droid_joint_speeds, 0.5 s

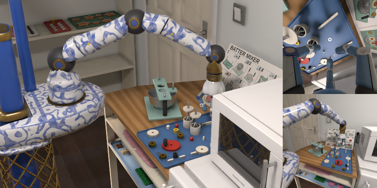R joints 25 58 -12 62 10 62 29, 574 -315 902, -1 -1 -100, 42 -91 1, 40, tips 0 -35 137, 21 12 133, -21 12 133. Torso joints 564. Base. Camera -266 -1564 1753, 35 82 -45, 91 -41 -4

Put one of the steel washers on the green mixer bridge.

[0.01, 0.21, 0.02, -0.01, 0.03, -0.21, 0.02, 0.82, 0.000, 0.020, -0.002, -0.006, -0.003, -0.002, 0.005, -0.003, -0.002, 0.000, 0.000, 0.000, 0.000]
